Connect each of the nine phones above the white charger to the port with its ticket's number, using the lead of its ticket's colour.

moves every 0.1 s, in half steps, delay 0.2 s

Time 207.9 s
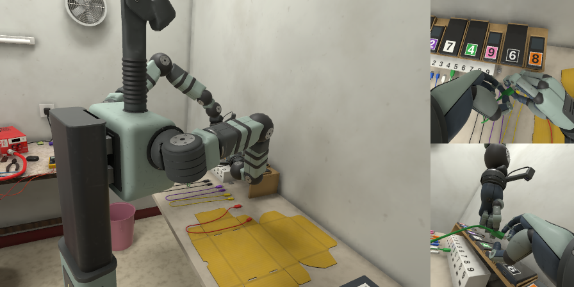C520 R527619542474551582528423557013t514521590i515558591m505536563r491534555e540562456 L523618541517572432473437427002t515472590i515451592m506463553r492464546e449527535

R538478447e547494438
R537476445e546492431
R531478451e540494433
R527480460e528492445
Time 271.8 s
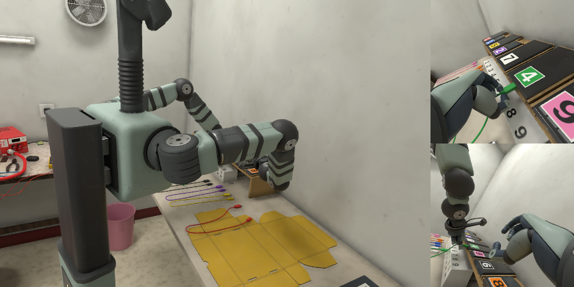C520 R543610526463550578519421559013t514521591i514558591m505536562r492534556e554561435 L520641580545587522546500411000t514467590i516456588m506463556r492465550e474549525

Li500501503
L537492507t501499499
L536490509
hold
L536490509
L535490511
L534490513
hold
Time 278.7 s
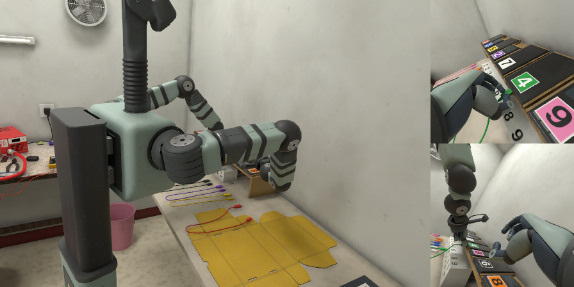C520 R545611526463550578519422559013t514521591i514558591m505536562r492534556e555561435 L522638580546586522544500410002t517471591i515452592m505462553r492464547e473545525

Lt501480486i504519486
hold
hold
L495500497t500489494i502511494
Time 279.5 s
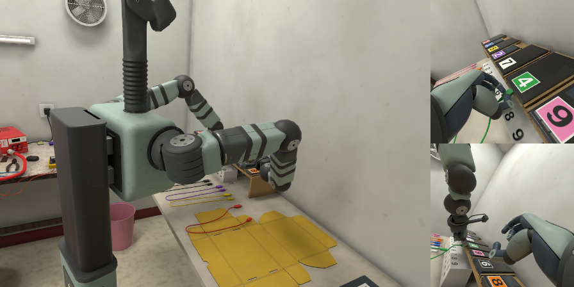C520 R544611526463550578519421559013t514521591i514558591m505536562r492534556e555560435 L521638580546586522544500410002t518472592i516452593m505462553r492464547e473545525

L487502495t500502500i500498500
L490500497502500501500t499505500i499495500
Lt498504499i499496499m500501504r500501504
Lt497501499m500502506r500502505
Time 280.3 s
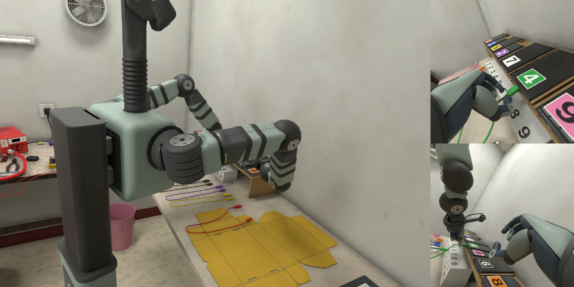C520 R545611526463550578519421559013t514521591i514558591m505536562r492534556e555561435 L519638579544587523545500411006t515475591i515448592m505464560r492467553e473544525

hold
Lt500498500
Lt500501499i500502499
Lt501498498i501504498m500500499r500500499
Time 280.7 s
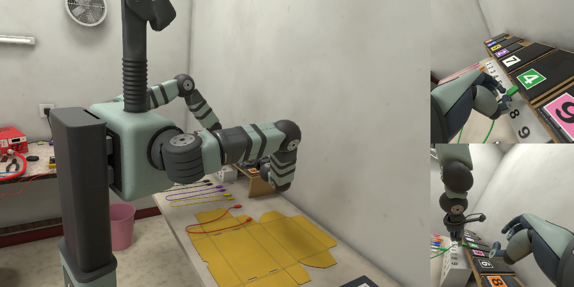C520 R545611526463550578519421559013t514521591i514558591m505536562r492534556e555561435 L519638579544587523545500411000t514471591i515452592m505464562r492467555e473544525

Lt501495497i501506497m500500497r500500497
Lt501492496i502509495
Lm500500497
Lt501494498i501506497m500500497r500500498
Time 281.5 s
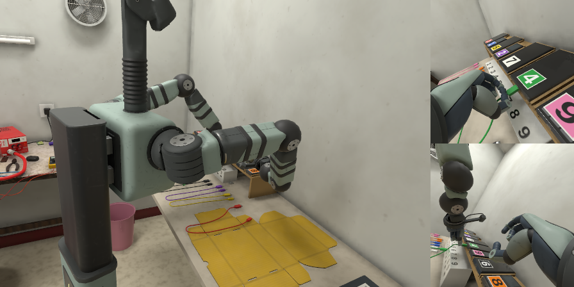C520 R545611526463550578519421559013t514521591i514558591m505536562r492534556e555561435 L519638579544587523545500411000t515467589i517456591m505464560r492467554e473544525

L496506503i499498501
hold
Li499499500
Lt499500500
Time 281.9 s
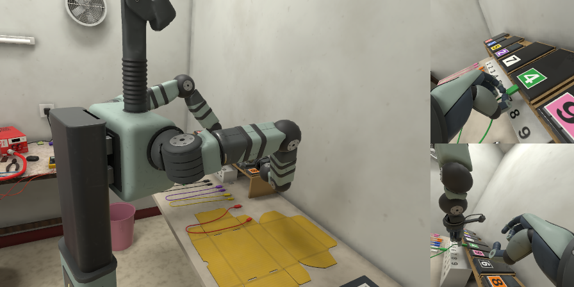C520 R545611526463550578519421559013t514521591i514558591m505536562r492534556e555561435 L519639579544587523545500411000t515468590i516453592m505464563r492466556e473545525

hold
Li500501500
L499502497
L499504497
hold
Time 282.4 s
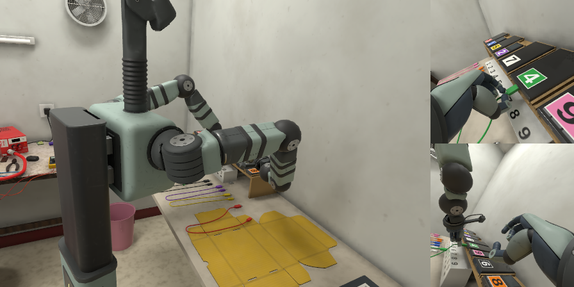C520 R545611526463550578519422559013t514521591i514558591m505536562r492534556e555561435 L519639580544587523545500411000t514468590i516453592m505464563r492466556e473545525

L501500498
L503500499
L504498500
L504498500
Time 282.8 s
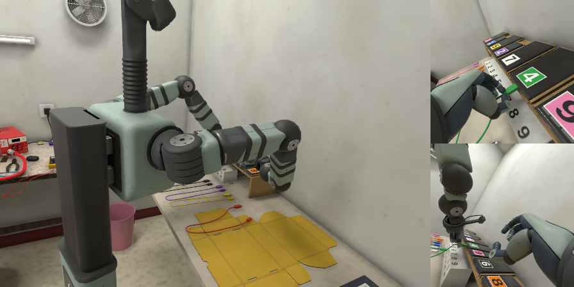C520 R544611526463550578519421559013t514521591i514558591m505536562r492534556e555561435 L519640579544587523545500411000t514468590i516453592m505464563r492466556e474546525

L506496501t501500501
L510496503
hold
L510496503
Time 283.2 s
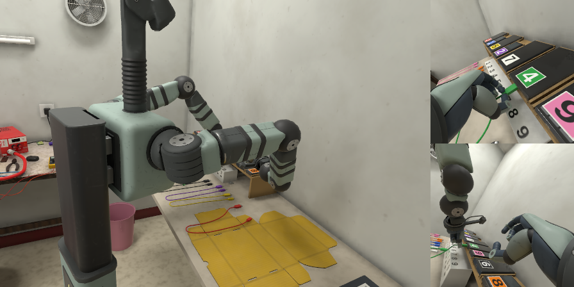C520 R544611526463550578519421559013t514521591i514558591m505536562r492534556e555561435 L519640579544587523545500411000t514468590i515453592m505464563r492466556e474546525

hold
hold
L510494503t502501500
hold
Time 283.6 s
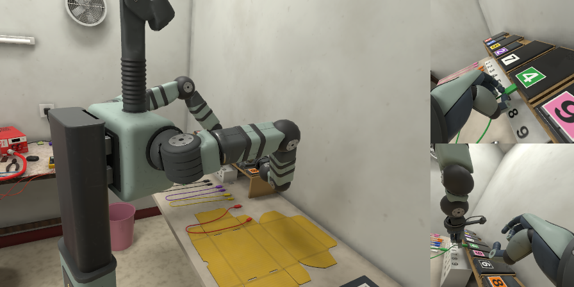C520 R544611526463550578519421559013t514521591i514558591m505536562r492534556e554561435 L519640579544587523545500411000t514468591i515452592m505464563r492466556e474546525

L513492505i500501499
L516492504
Li500501500
L516494504
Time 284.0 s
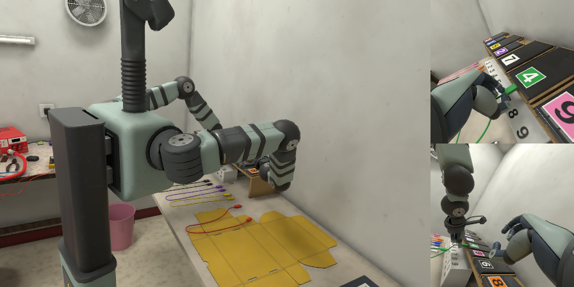C520 R544611526463550578519421559013t514521591i514558591m505536562r492534556e554561435 L519640579543587523546500411000t514468590i515453591m505464563r492466556e474546525

hold
Lt503501501
hold
L513492502
L509492500t503500502
L507492499
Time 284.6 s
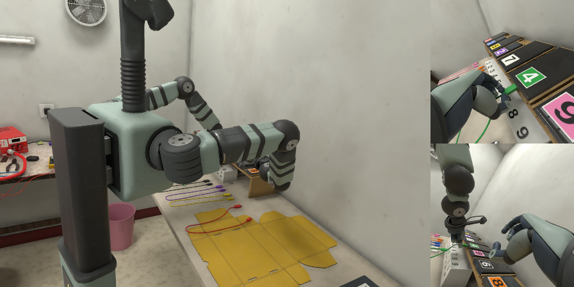C520 R544611526463550578519421559013t514521591i514558591m505536562r492534556e554561435 L519640579543587523546500411000t514468590i515453591m505464563r492466556e474547524

L507490499
L511490501i500502500
L514492503t504501501
L516494504
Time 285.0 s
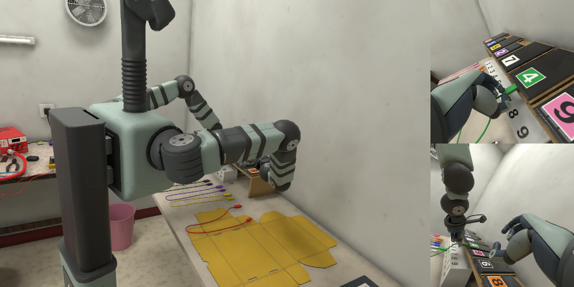C520 R544611526463550578519422559013t514521591i514558591m505536562r492534556e555561435 L519639579544587523545500411000t514468591i515452592m505464563r492466556e474545524

L518496505
L520496505
hold
hold
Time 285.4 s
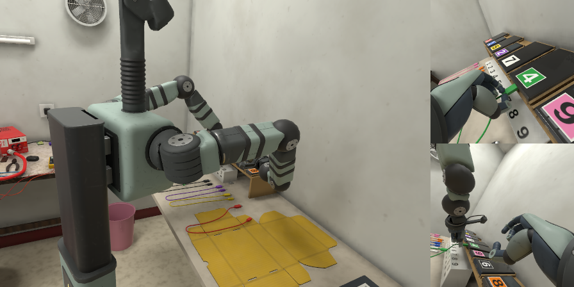C520 R544611526463550578519421559013t514521591i514558591m505536562r492534556e554561435 L519639579543587523546500411000t514468591i515453592m505464563r492466556e474546524

L514494503
L508496502
L504496500
L501496498i500502499
L501494498t504501500
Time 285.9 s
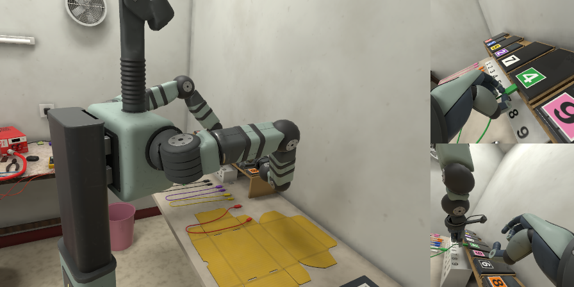C520 R544611526463550578519421559013t514521591i514558591m505536562r492534556e554561435 L519639579544587523546500411000t514468591i515453592m505464563r492466556e474546524

L498494499t504500500
hold
hold
hold
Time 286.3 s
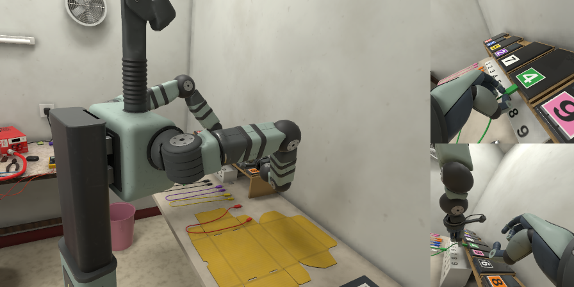C520 R545611526463550578519422559013t514521591i514558591m505536562r492534556e555561435 L519639579544587523545501411000t515470591i516454592m505464563r492466556e474545525

L501498503t502499499i500500499
Lt502498499
L503498504i500499500
L504496504t501498499
L506496505
L506496505
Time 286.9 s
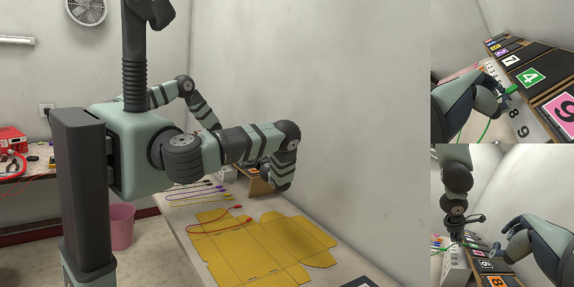C520 R544611526463550578519421559013t514521591i514558591m505536562r492534556e555561435 L519639579544587523545500411000t516469590i516453591m505464563r492466556e474545525

Lt502498500
L507496504i500500501
hold
hold
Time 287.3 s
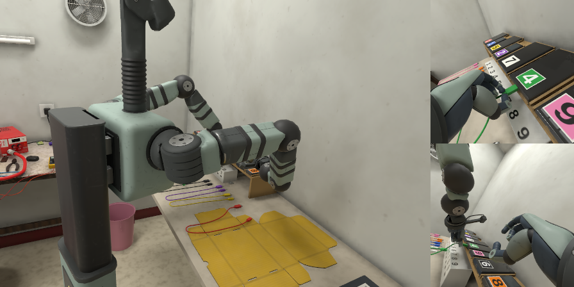C520 R544611526463550578519421559013t514521591i514558591m505536562r492534556e554561435 L519639580544587523545500411000t514468590i516453591m505464563r492466556e474545525

hold
L510498503
L512498504
L513496505i500501501
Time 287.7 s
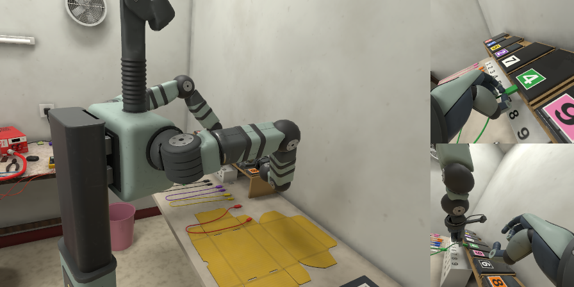C520 R544611526463550578519421559013t514521591i514558591m505536562r492534556e554561435 L519639580544587523545500411000t514468590i516453592m505464563r492466556e474545525

L515496505t503499500
hold
L518496505
hold
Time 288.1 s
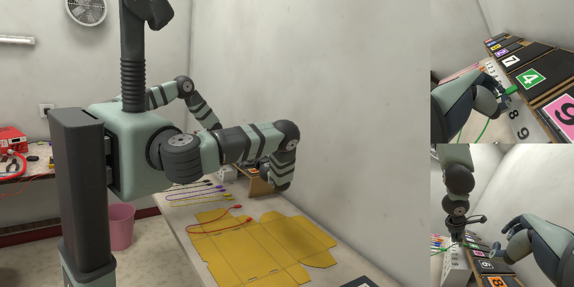C520 R544611526463550578519421559013t514521591i514558591m505536562r492534556e554561435 L519639580544587523546501411000t514468590i515453592m505464563r492466556e474546525

hold
hold
L520496505
L521496506
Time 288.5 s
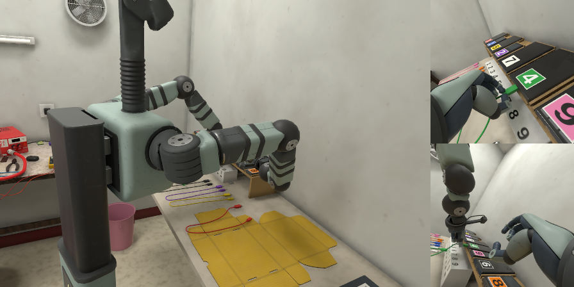C520 R544611526463550578519421559013t514521591i514558591m505536562r492534556e554561435 L519639580543587523546501411000t514468590i515453592m505464563r492466556e474546524

L523494507
hold
L525496508
hold
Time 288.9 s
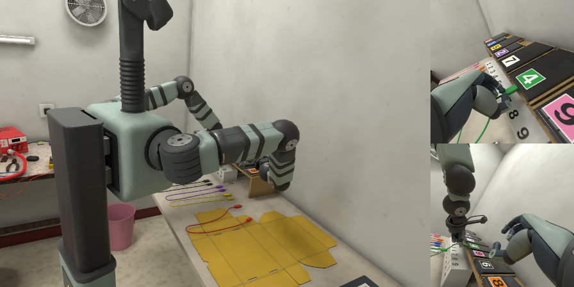C520 R544610526463550578519421559013t514521591i514558591m505536562r492534556e554561435 L519639580543587523546501411000t514468590i515453592m505464563r492466556e474546524

hold
Lt504498499
hold
L521496506i500500501
L520496505t504501500i499497502
L518496505t504505500i499493501
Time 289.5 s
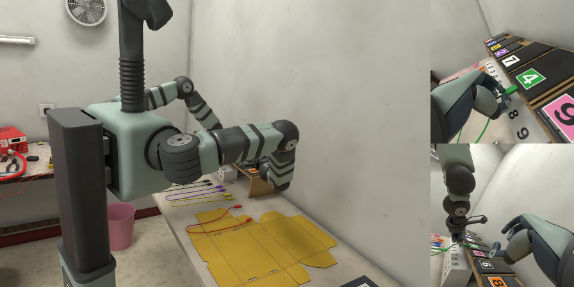C520 R544610526463550578519421559013t514521591i514558591m505536562r492534556e554561436 L519639580543587523546501411000t514468590i516453591m505464563r492466556e474547524

L516496504t504508501i498490502
Lt504509501i498489502
L515496505t501506502
L504504500t498501501i500499500
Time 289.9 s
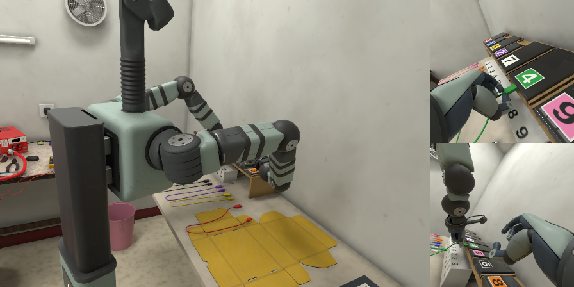C520 R544611526463550578519421559013t514521591i514558591m505536562r492534556e555561435 L521638580545586523545500411005t517473590i515447592m505464563r492466556e474546524

L504500497t497499500i501503499
L507500499
L510500503
Lt499500500i500501500
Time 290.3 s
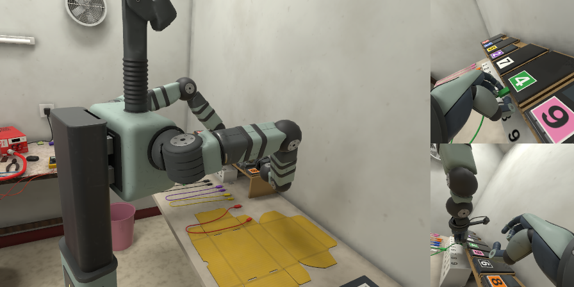C520 R545611526463550578519421559013t514521591i514558591m505536562r492534556e555561435 L523639580544587523545501411009t516476591i515444592m505464562r492466556e475547524

Lm500499500
hold
Lt500498500i500504500m500500501
Lt500496500i500505500
Lt500496500i500501500
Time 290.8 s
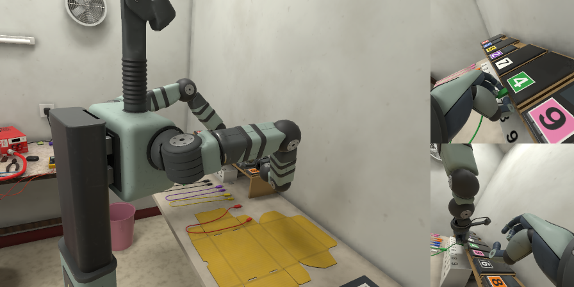C520 R544611526463550578519421559013t514521591i514558591m505536562r492534556e555561435 L524639581544587523545501411009t515476590i515445592m505463561r492466556e475548524

Lt500497500
Li500499499
Lt500499500
Lt500498500
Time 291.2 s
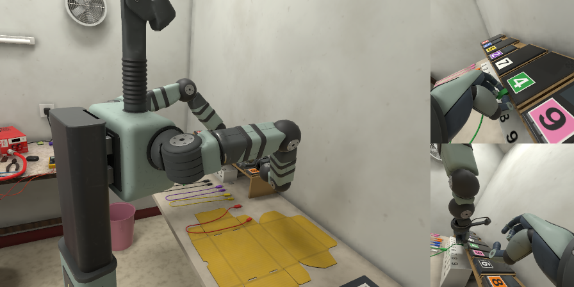C520 R544611526463550578519421559013t514521591i514558591m505536562r492534556e555561435 L524639581544587523545501411003t515471590i515446592m505464562r492466556e475548524

Lt500497500
Lt500497500
Lt500497500
Lt500500499i500503499
Lt501495496i502508497m500500498r500500498
Lt501490493i502512494m500500497
Lr500500497
Lt501489494i502511494m500500497
Lt501490495i502510495r500500498
Lt501492496i502509496m500500497r500500498
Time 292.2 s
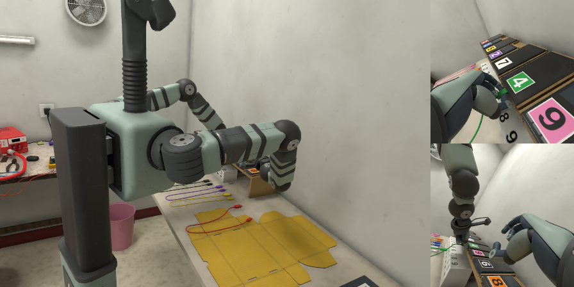C520 R544611526463550578519422559013t514521591i514558591m505536562r492534556e555561435 L524639581544587523545500411000t515468589i515448591m505463559r492466553e476548524

Lt501493497i501508497r500500498
Lt501494497i501507497m500500497r500500498
Lt501493496i501508496r500500498
Lt501494497i501507497m500500498r500499498
Lt501496498i501505498m500499498r500499498
hold
Lt500498499i500503499m500499500
Lt499500500i500501500m500501501r500501501
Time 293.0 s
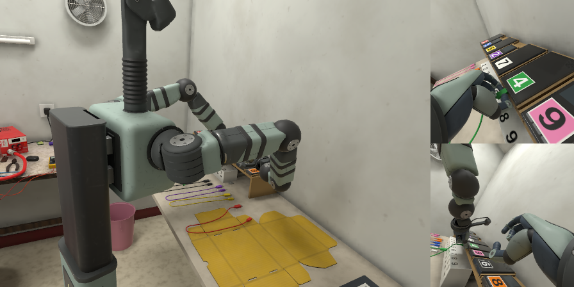C520 R544611526463550578519421559013t514521591i514558591m505536562r492534556e555561435 L524639581544587523545500411000t515468590i515448591m506463554r492466549e475548524

Lt500501500i500499500
hold
Lt500501500i500499500
L498500499t500502500i500499500
Li500498500
hold
L496498498
L490500497t500503500i500501500m500500503r500500502
L487500495m500500505r500500504
L487500495m500500505r500500504
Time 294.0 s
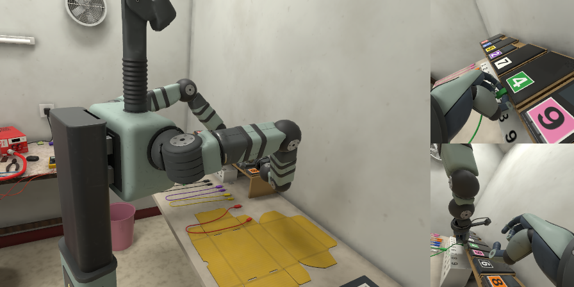C520 R545611526463550578519422559013t514521591i514558591m505536562r492534556e555561435 L525639581544587523545500411005t514471590i515445592m506463554r492466549e476548524

L490500497t500502501m500500505r500500504
L495500497m500500504
hold
Lt500499500i500502500r500500501
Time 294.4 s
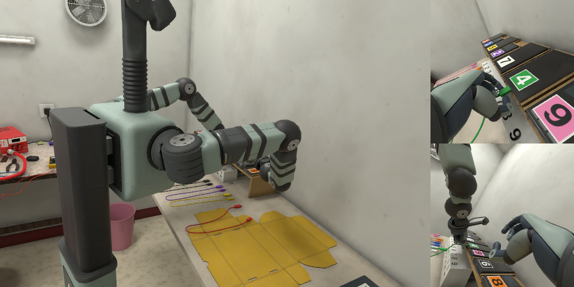C520 R544611526463550578519421559013t514521591i514558591m505536562r492534556e555561435 L522640580544587523545500411007t514474590i515446591m506464559r492467553e475547524

Lt500495500i500505500
hold
Lt500497500i500499500
Lt500498500i500499500
Lt500501499i500503499
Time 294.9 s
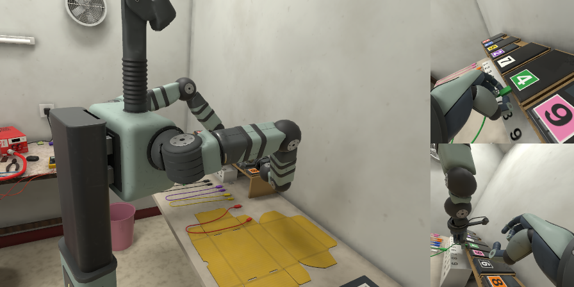C520 R545611526463550578519421559013t514521591i514558591m505536562r492534556e555561435 L522640580544587523545501411003t514471591i515448592m506464562r492467555e475547524

Lt501496497i502509497m500500499r500499498
Lt501492495i502513494m500500497r500500497
Lt502490495i503513493
Lt501489494i502512493m500500497r500500498
Lt501489495m500500497r500500498
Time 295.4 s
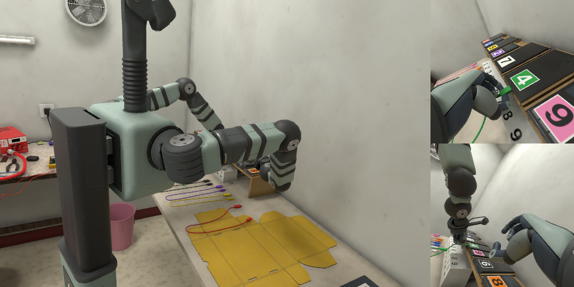C520 R544611527463550578519422559013t514521591i514558591m505536562r492534556e555561435 L522640580544587523545500411000t515470589i515450591m506464560r492466554e475547524

Li496511494r500500498
Li494510495m500500497r500500498
Lr500500498
hold
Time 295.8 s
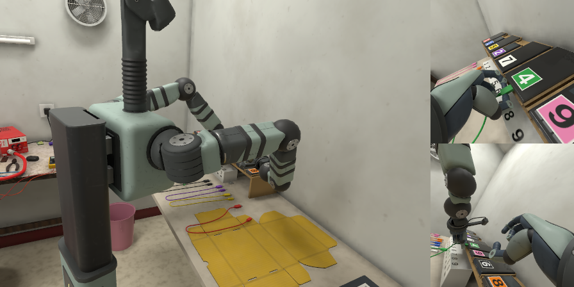C520 R544611527463550578519422559013t514521591i514558591m505536562r492534556e554561435 L521640580544587523546500411000t516470589i524452591m506464557r492466551e475547524

L502498496i497512493m500499498r500499498
L499498497
L497498496
hold
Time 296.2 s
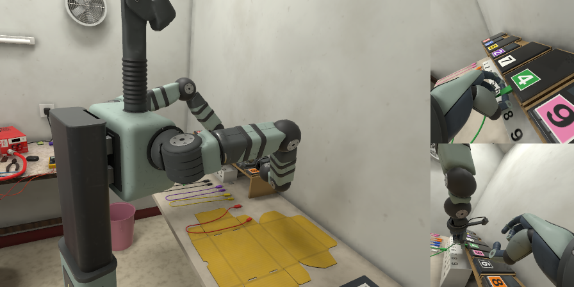C520 R544611527463550578519422559013t514521591i514558591m505536562r492534556e555561435 L522640580544587523546500411000t515469590i519451592m506463554r492466549e475547524

L495500497r500499499
hold
hold
L495498497
L494498499
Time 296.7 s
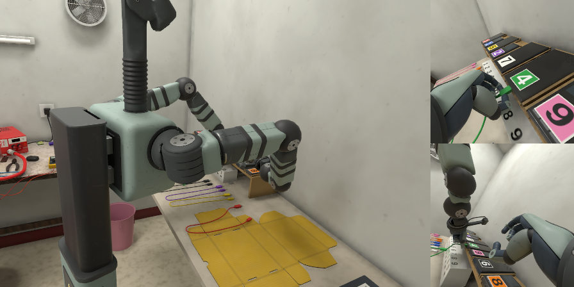C520 R545611526463550578519422559013t514521591i514558591m505536562r492534556e555561435 L522640580545587523545500411000t515470590i515451592m506463553r492465547e475547524

L492498498
L491496500
L489498499
hold
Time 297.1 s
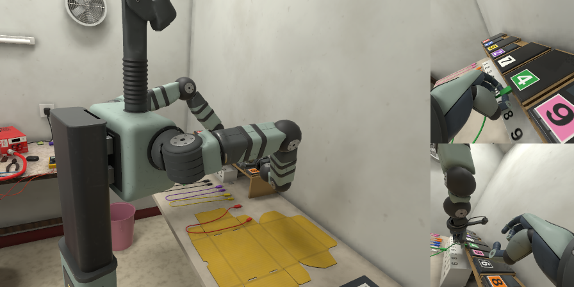C520 R545611526463550578519422559013t514521591i514558591m505536562r492534556e555560435 L522640580545587523545500411000t515470590i515451592m506463553r492464547e475547524

hold
L494498499t500487492i503515491
L497498501t501483489i504518488
L499498502i504518487r500499500
L502498501t502482489i504519487
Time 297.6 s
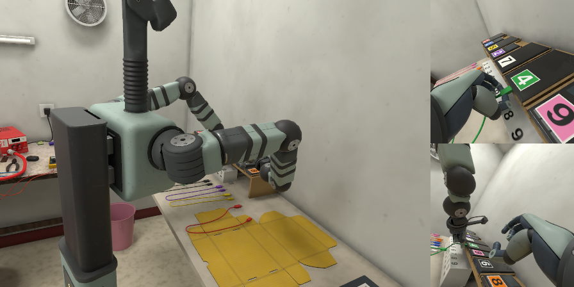C520 R545611526463550578519422559013t514521591i514558591m505536562r492534556e555560435 L522640580545587523545500411000t515470590i515451592m506463553r492464547e474547525

L504498502
L505498503
L506498501
L506496501
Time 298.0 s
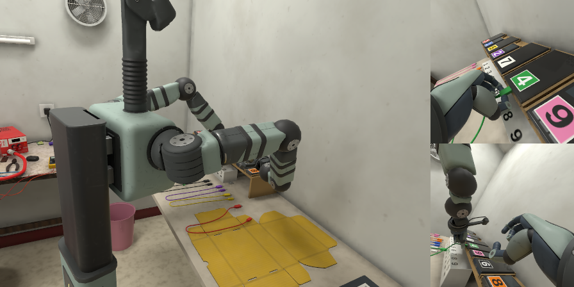C520 R544611526463550578519421559013t514521591i514558591m505536562r492534556e555560435 L522640581544587523545500411000t513470590i515451592m506463553r492463547e475547524

hold
hold
L507498499501490498500
L509498500501478498500
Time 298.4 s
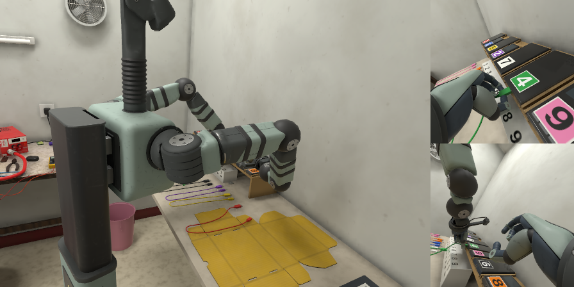C520 R544611526463550578519421559013t514521591i514558591m505536562r492534556e554561435 L522640581544587523545500411000t512469589i515451592m506463553r492463547e475548524

L510498503504476502500
L513496502507478504500
L513496502499480497500
L512496504488484492500
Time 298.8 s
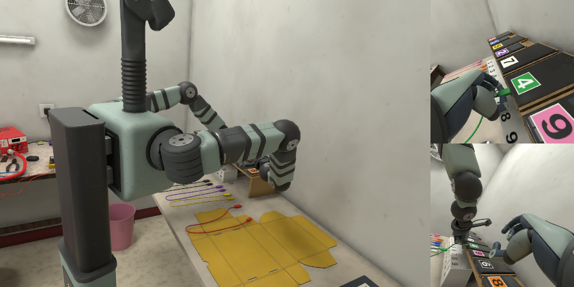C520 R544611526463550578519421559013t514521591i514558591m505536562r492534556e554561435 L523640581540587529556502417000t511469589i515452592m506463553r492463547e478552522

L513496505494488495500
L513496505504492500500
hold
hold
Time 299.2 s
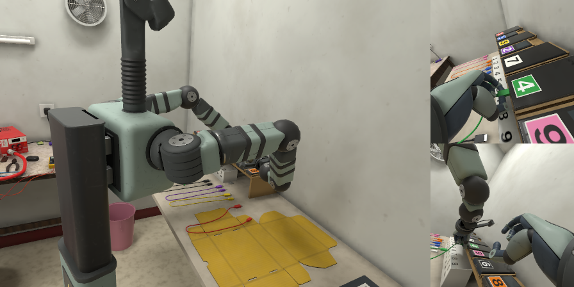C520 R544611526463550578519421559013t514521591i514558591m505536562r492534556e554561435 L523640581538587531567498426000t509468588i515451592m506463553r492463547e479555521

hold
hold
L508496502501512498500
L504498502501526498500
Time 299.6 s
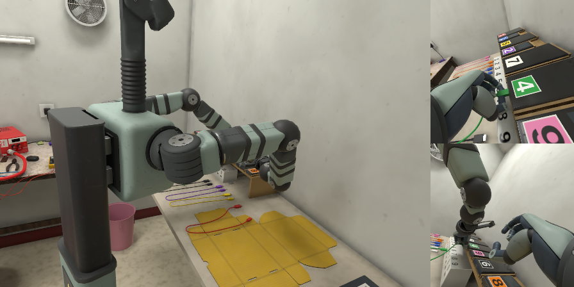C520 R544611526463550578519421559013t514521591i514558591m505536562r492534556e554561435 L523639581536587534568500427000t508467588i515451592m506463553r492463547e480557520

L500498500500532500500
L498498499500530500500t508484492
L499498497501518498500t506489495i503513492m500500501r500501502
Lt504499499i500503497m500500505r500502505
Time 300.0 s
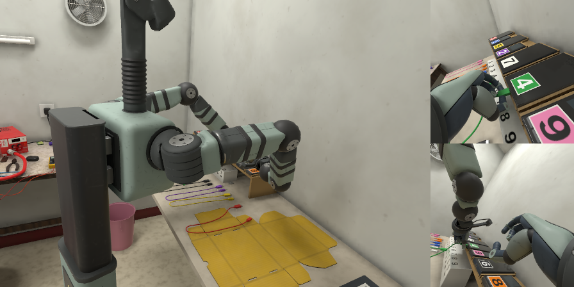C520 R544611526463550578519422559013t514521591i514558591m505536562r492534556e555561435 L523640581541587527554501416000t510468588i515451592m506463553r492463547e478552522

Lt503506502i499495500r500501506
L503496499t503507502i499494500m500501507r500502506
Lt502507501i499494500m500501505r500501504
Lt501504500
